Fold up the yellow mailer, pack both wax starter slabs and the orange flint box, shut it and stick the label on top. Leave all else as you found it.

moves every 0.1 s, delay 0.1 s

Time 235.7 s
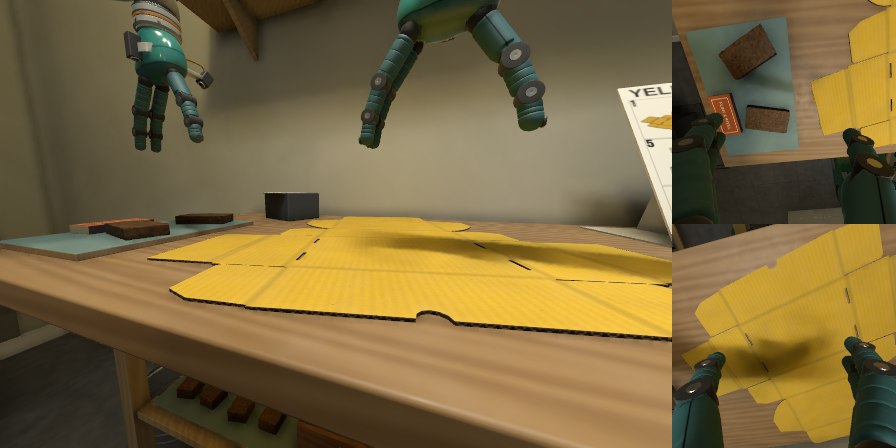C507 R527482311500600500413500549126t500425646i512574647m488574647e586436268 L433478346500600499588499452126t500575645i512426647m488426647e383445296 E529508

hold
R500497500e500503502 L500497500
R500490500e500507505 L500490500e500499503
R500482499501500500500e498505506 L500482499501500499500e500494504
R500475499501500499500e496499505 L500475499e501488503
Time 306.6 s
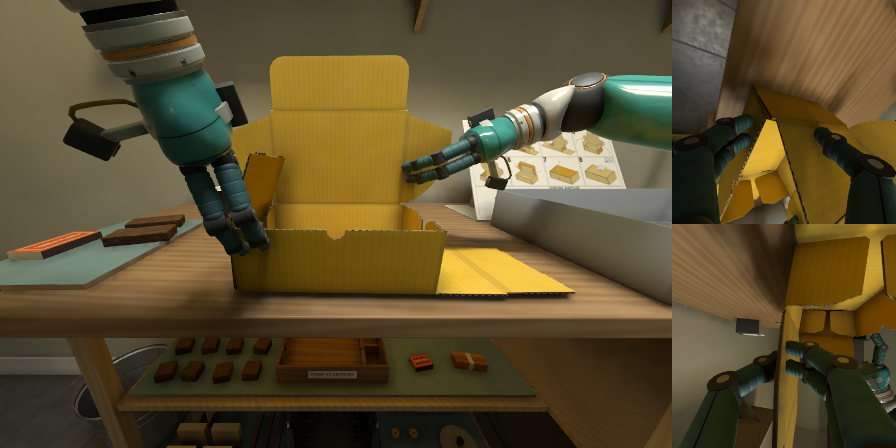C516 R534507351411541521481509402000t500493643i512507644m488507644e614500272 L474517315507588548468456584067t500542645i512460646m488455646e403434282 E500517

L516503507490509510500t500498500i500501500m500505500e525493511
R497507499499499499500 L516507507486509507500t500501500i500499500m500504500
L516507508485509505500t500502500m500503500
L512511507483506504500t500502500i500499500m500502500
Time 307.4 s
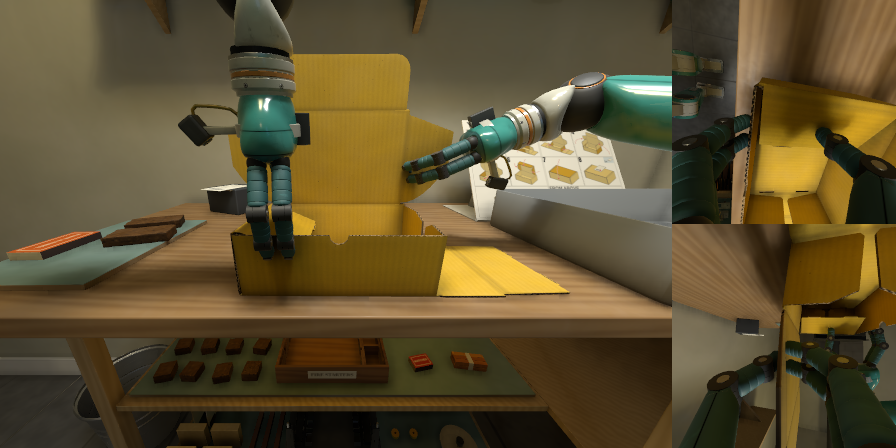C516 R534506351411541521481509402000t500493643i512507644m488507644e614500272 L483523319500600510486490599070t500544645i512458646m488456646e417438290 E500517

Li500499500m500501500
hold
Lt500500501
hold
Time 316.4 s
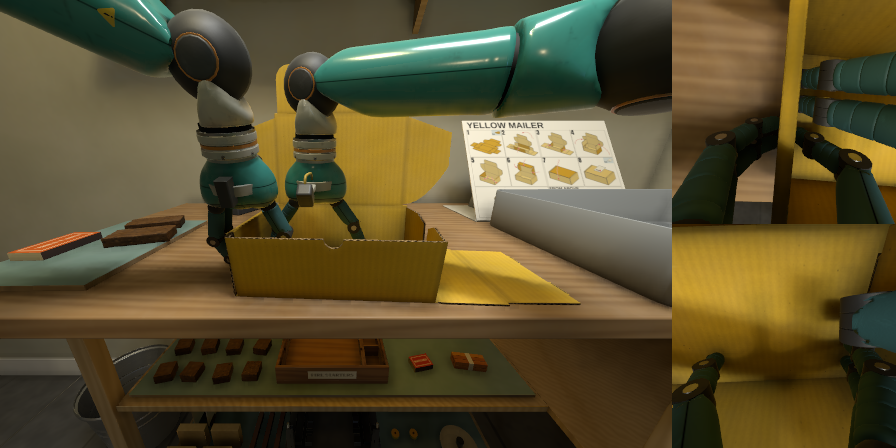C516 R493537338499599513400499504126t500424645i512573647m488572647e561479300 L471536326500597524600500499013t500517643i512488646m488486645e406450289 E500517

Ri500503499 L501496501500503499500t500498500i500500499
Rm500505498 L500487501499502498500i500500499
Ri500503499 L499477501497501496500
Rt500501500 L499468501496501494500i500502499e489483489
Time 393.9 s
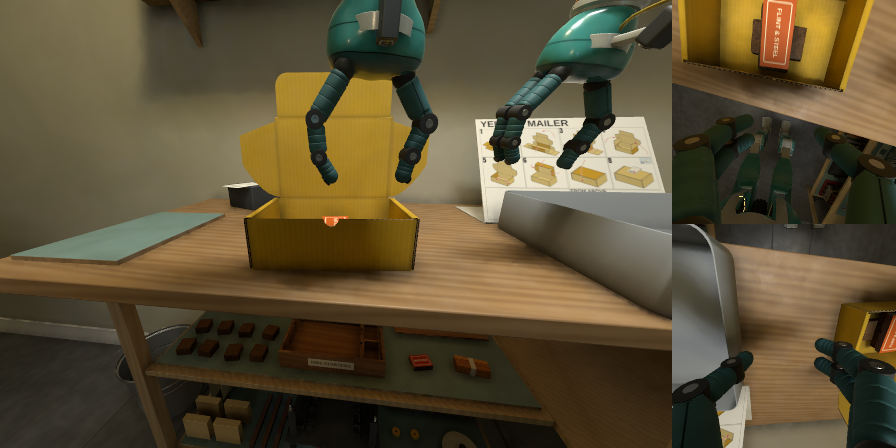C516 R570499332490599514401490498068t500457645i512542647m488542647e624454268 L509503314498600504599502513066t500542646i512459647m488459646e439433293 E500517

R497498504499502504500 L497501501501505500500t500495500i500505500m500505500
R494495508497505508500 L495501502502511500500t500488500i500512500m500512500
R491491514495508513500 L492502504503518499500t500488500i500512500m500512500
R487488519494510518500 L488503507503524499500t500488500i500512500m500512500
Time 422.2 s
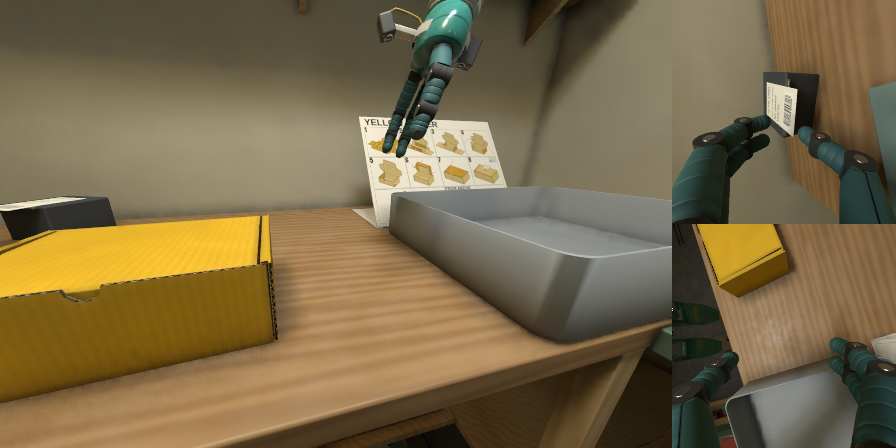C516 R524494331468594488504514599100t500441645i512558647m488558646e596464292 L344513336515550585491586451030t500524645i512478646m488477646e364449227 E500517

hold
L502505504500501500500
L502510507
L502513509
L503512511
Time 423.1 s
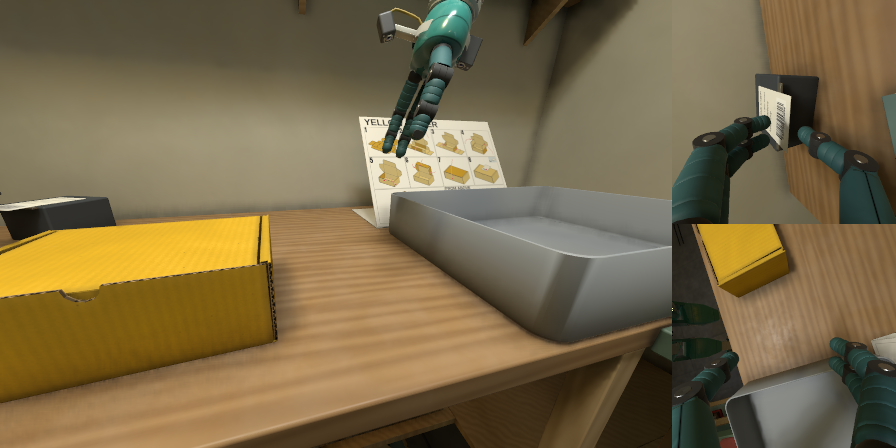C516 R524494331468594488504514599100t500441645i512558647m488558646e596464292 L346520343516550585491586451030t500524645i512477646m488477646e363457233 E500517

L502504507
hold
hold
Lt500496500i500504500m500504500
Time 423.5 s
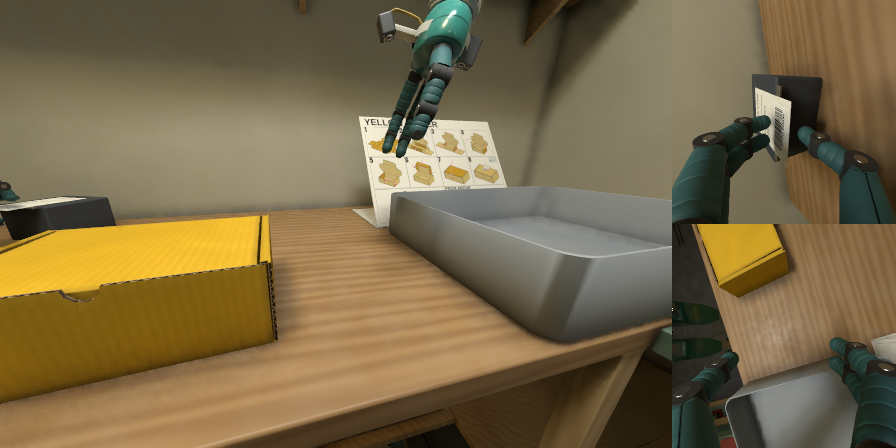C516 R524494331468594488504514599100t500441645i512558647m488558646e596464292 L346523347516550585491586451030t500524645i512477646m488477646e364459236 E500517

hold
Lt500496500i500504500m500504500
Lt500496500i500504500m500504500
Lt500496500i500504500m500504500
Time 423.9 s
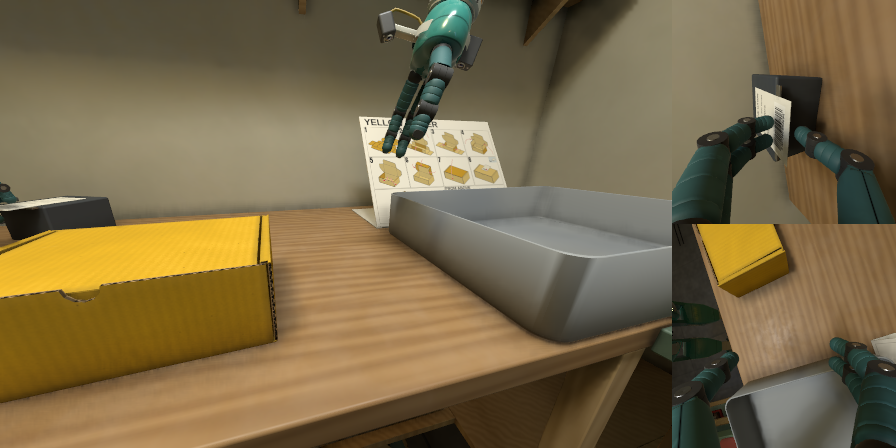C516 R524494331468594488504514599100t500441645i512558647m488558646e596464292 L346523347516550585491586451021t500519645i512482646m488481646e364459236 E500517

Lt500496500i500504500m500504500
Lt500496500i500504500m500504500
Lt500496500i500504500m500504500
Lt500496500i500504500m500504500
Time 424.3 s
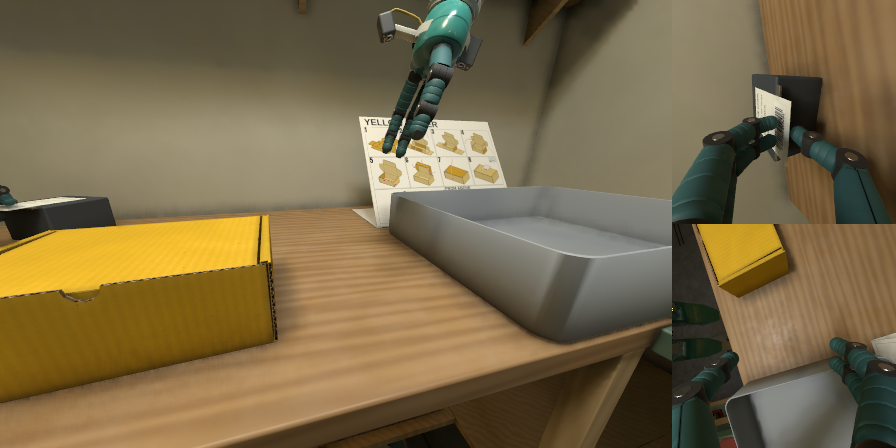C516 R524494331468594488504514599100t500441645i512558647m488558646e596464292 L346523347516550585491586451011t500514645i512487646m488486646e364459236 E500517

Lt500496500i500504500m500504500
Lt500496500i500504500m500504500
Lt500496500i500504500m500504500
Lt500496500i500504500m500504500
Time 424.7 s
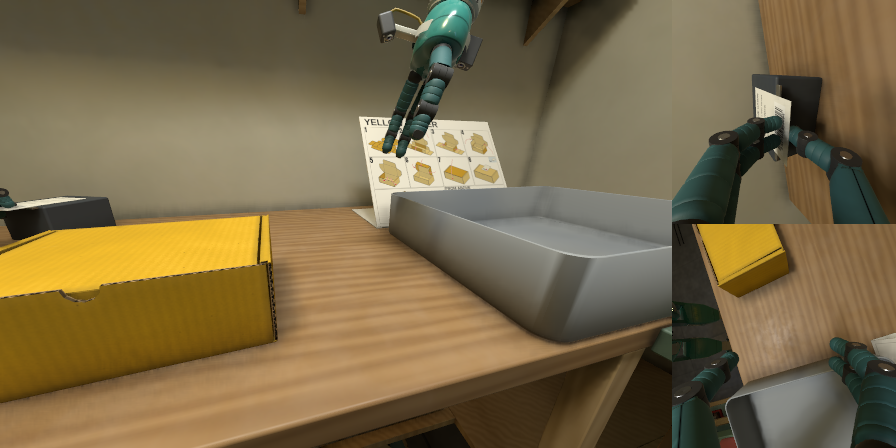C516 R524494331468594488504514599100t500441645i512558647m488558646e596464292 L346522347516550585491586451003t500510645i512490646m488490646e364459236 E500517

Lt500501500i500499500m500504500
Lt500496498i500504498m500503498
Lt500484491i500513494m500512494
Lt500473483i500521489m500520489
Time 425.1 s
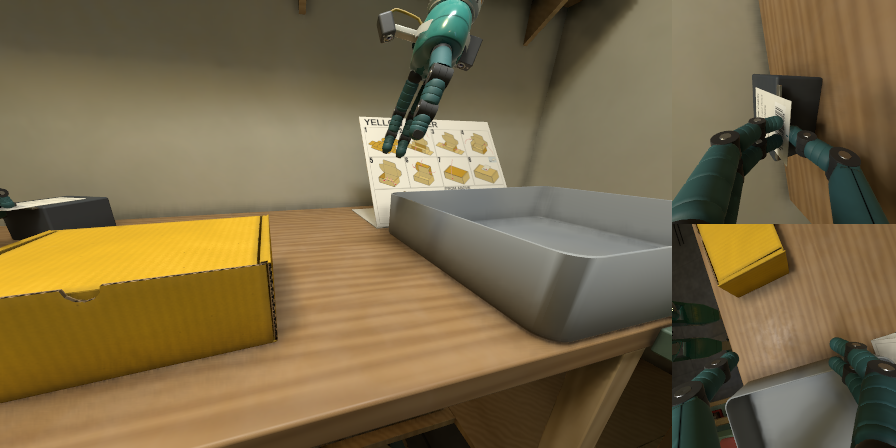C516 R524494331468594488504514599100t500441645i512558647m488558646e596464292 L346522347516550585491586451001t500510645i512491646m488491646e364459236 E500517

Lt500471482i500524488m500523488
Lt500474483i500523487
Lt500476484i500524487m500523487
hold
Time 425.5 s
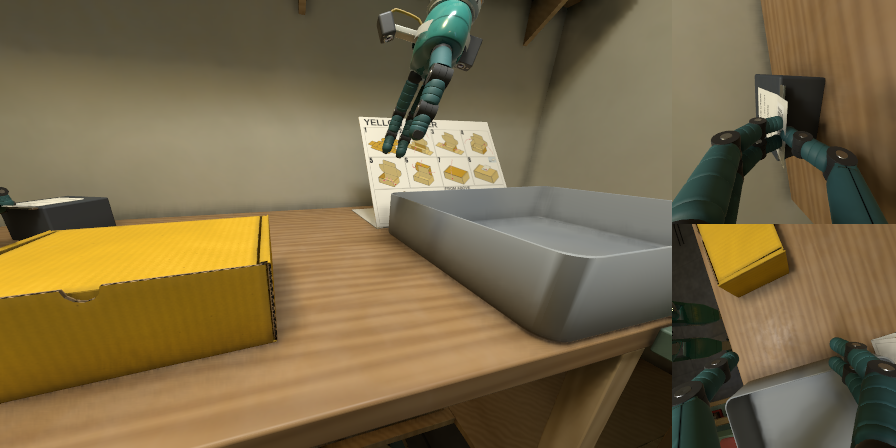C516 R524494331468594488504514599100t500441645i512558647m488558646e596464292 L346522347516550585491587451000t500505643i512492646m488492646e363459236 E500517

hold
Li500523488m500522488
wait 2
L499500495
L498495491
L497491486
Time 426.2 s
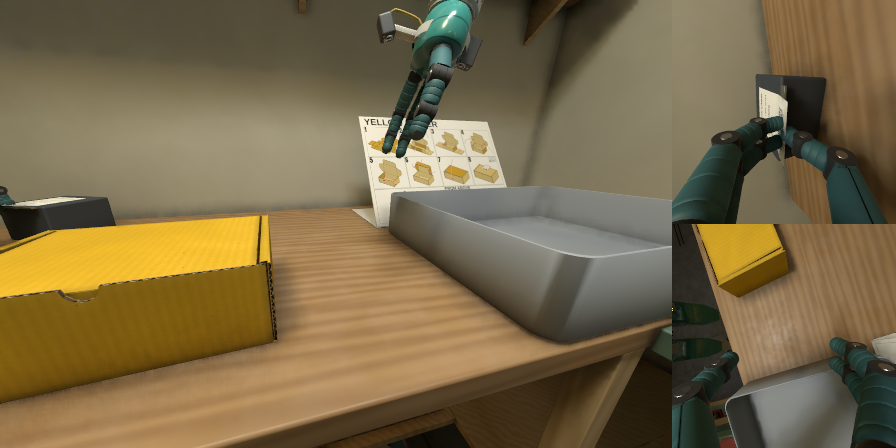C516 R524494331468594488504514599100t500441645i512558647m488558646e596464292 L346521347516550585491587451000t500505643i512493646m488493645e364459235 E500517

L497485485
L498481488500500500500t500479487i500524487m500523488
L498478491
L498476490
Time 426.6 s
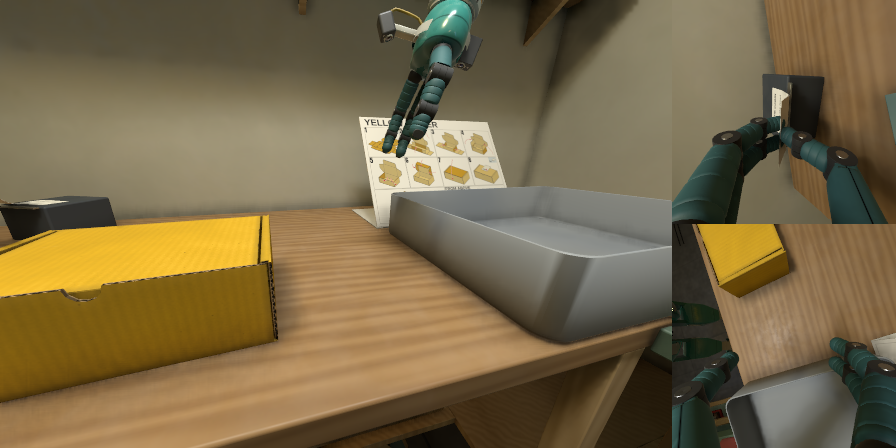C516 R524494331468594488504514599100t500441645i512558647m488558646e596464292 L345514341515550585491587451000t500504642i512493646m488493645e364453231 E500517

L498475490
L499474491
L498471492
L499465493
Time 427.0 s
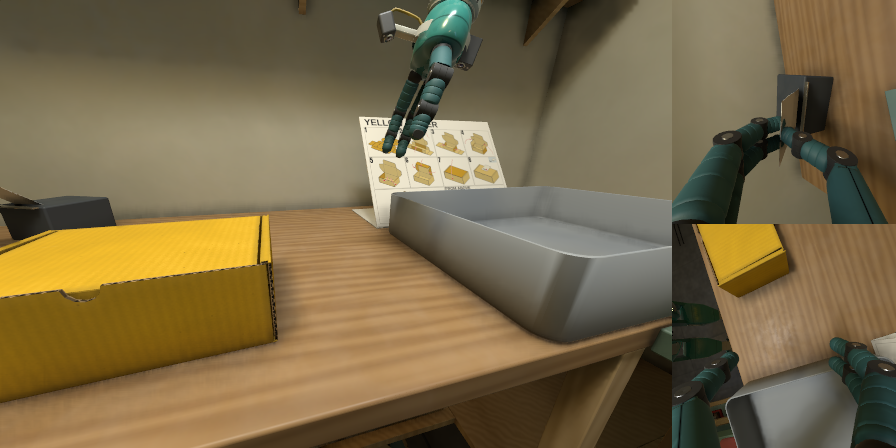C516 R524494331468594488504514599100t500441645i512558647m488558646e596464292 L344503337515550585491587451000t500504642i512493646m488493646e365445226 E500517

L499459494
L499463495e512474497
L499473496e511478500
L500486498
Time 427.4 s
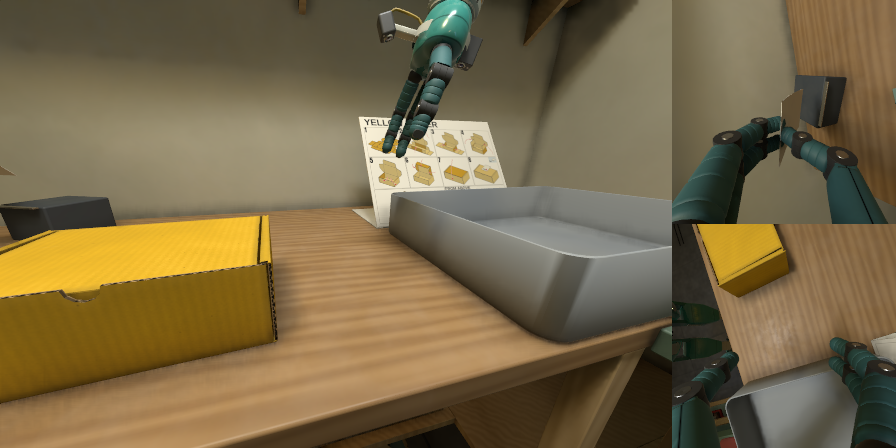C516 R524494331468594488504514599100t500441645i512558647m488558646e596464292 L344487334515550585491586450000t500504642i512493646m488493646e370432224 E500517

hold
L499500500
hold
R501499501t500505500i500497500m500495500 L502500500t500479487m500523486
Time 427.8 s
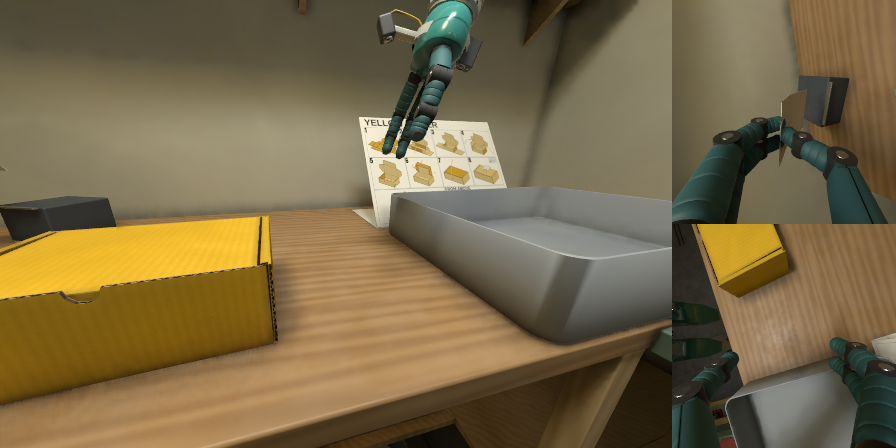C516 R524494331468594488504514599100t500441645i512558647m488558646e596464292 L344485334515550585491586451000t500504642i512493646m488493646e371432223 E500517

R507497505501499499500t500512500i500489500m500488500 L515500500501500500500e506491498
R515494511503499497500t500512500i500489500m500488500 L529500499502499500500e511482495
R525490518505498495500i500489500m500488500 L543501497502498500500e513479492
R531486523507497494500t500504500i500489500m500488500 L552500497502498500500e510483487
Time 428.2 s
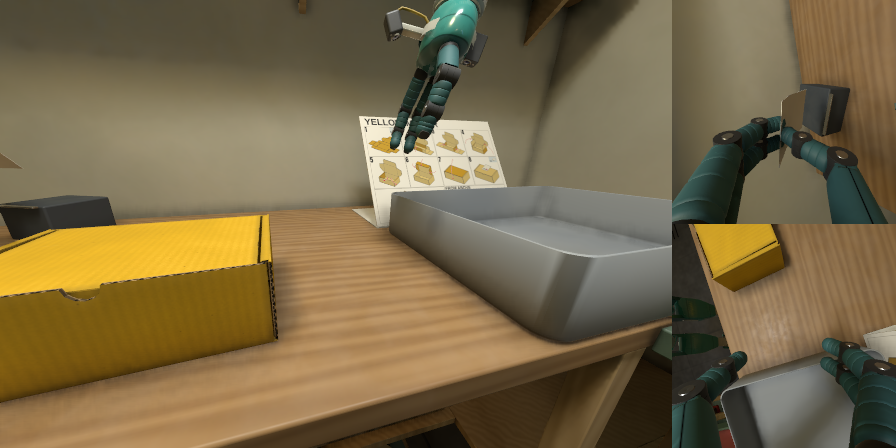C516 R528492334471595491503511599079t500452646i512548647m488547646e596462292 L352485334514548586492588453000t500504642i512493646m488494645e373428223 E500517

R534486524507497494500t500504500i500488500m500488500 L555502498
R533486524507497494500t500506500i500488500m500488500 L555501500502499499500
R526490520505498494500t500508500i500488500m500488500 L553501504503498499500
R517493513504499496500t500510500i500488500m500488500 L552501508503498500500t500480488i500523486
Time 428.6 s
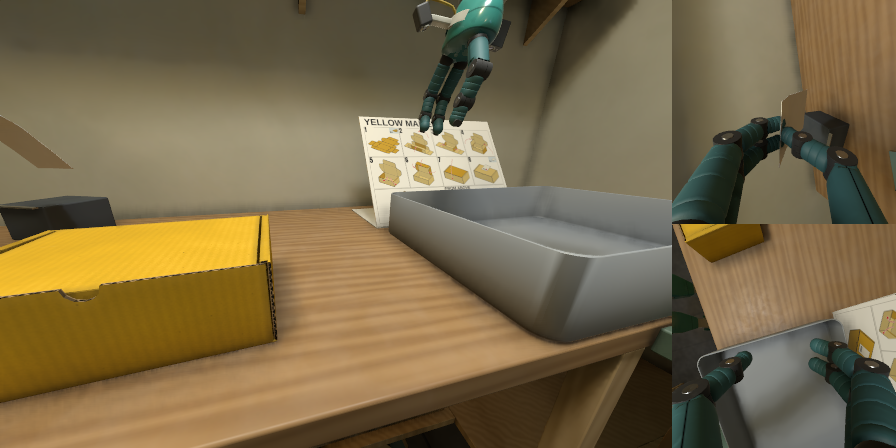C516 R543486345480598499499501600060t500457646i512535647m488533647e597457291 L376485334512545588494589455000t500504642i512493646m488494645e374425217 E500517

R508496507503499498500t500512500i500487500m500488500 L551501514503499500500
R503498503t500512500i500487500m500488500 L552499520503499500500
Rt500512500i500487500m500488500 L550499524503498500500
Rt500512500i500494500m500495500 L548499526503498499500
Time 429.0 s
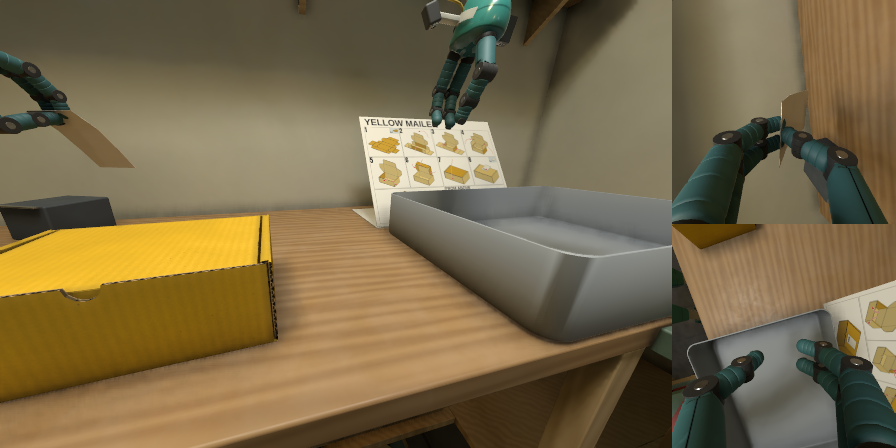C516 R546485347482598502498498600032t500471646i512520647m488519647e597455291 L398486341510542590494591458000t500504642i512494646m488494645e367439220 E500517

Rt500512500i500495500m500495500 L548499525503498499500
Rt500502499i500497499m500497499 L549499523503498500500e502535549
Rt500504498i500493498m500493498 L551500518503498500500
Rt500501500i500498500m500499500 L552501512503498499500
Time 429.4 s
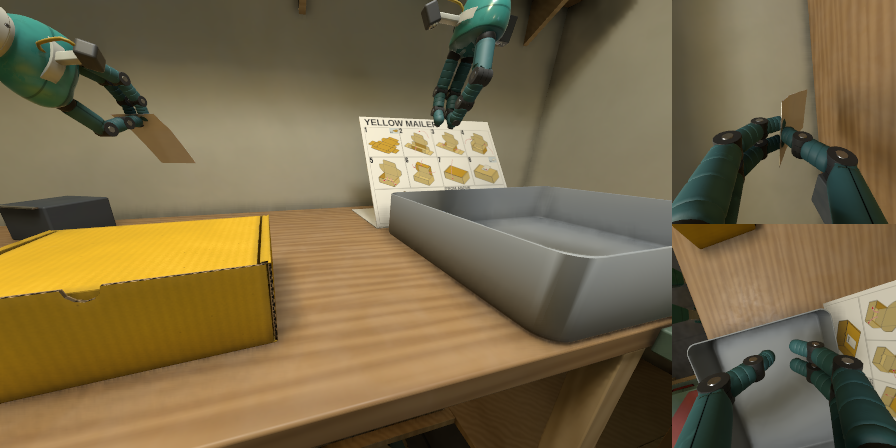C516 R546485347483598502498498600014t500481645i512512646m488512646e597455291 L422486353507538592496592462000t500504642i512494646m488494645e367456245 E500517

Rt500507499i500496499m500497499 L554500506503498499500
Rt500510497i500495498m500495498 L555499502502498500500
Rt500500501i500502501m500502501 L555500499502498500500
Rt500499502i500504501 L555501497e534516545
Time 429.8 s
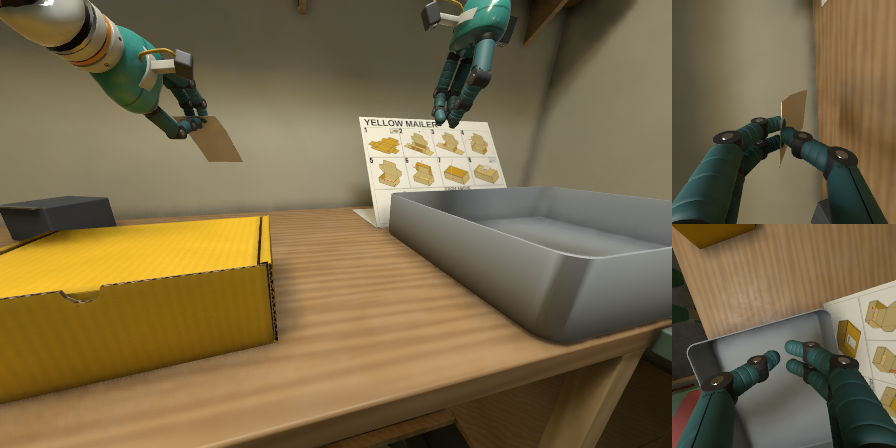C516 R546485347483598502498498600003t500489643i512508645m488508645e597455291 L443486355506535593497594465000t500504642i512494646m488494645e373466261 E500517

L554501496502499500500e538511542
L554500495502499500500e542512540
L554501492502498499500t500480489i500524485e546512538
L553502488502498500500e548499534
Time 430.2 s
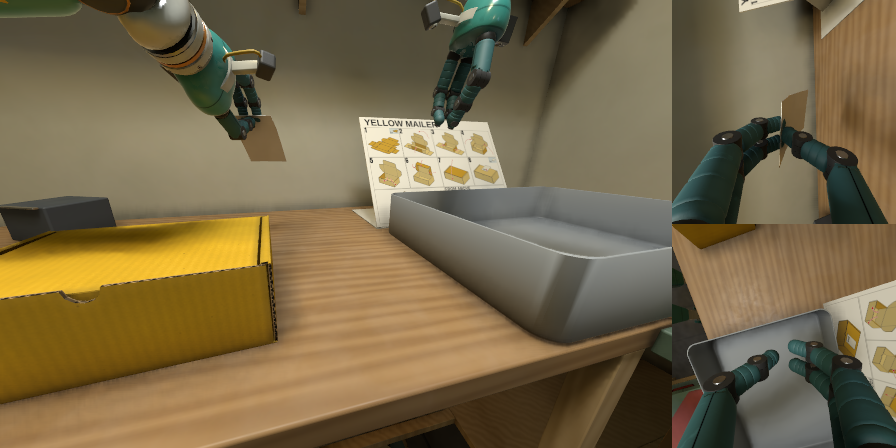C516 R546485347483598502498498600010t500486646i512513647m488513647e597455291 L470486353504532595498595468000t500504643i512494646m488494645e395473284 E500517

L552501483502499500500e549482530
L551500478503499500500e551477526
L548502472502498500500e554483522
L545500468502498499500e556480517
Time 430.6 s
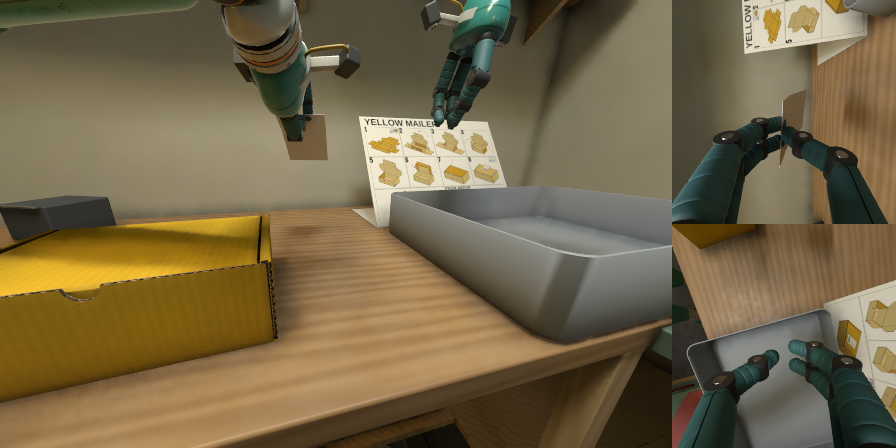C516 R546485347483598502498498600010t500486646i512513647m488513647e597455291 L491486344501528596499596472000t500505643i512494645m488494645e417466295 E500517

L543502465502498499500e559474512
L541502465502498500500e561472507
L535501470502498500500e554473502
L527501476501499500500e543478498
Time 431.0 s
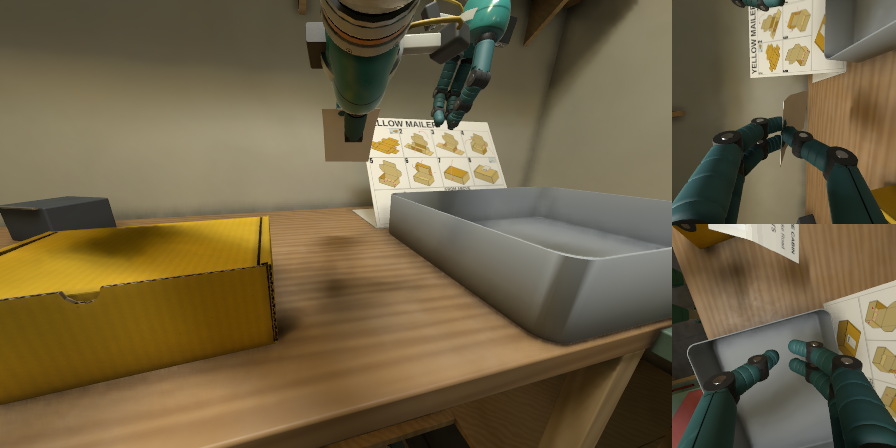C516 R546485347482598502498498600010t500486646i512513647m488513647e597455291 L507487331499525597500597475000t500505643i512494645m488494645e436458299 E500517

L515500486e525486497
L505500495500500500500e510494498
hold
hold
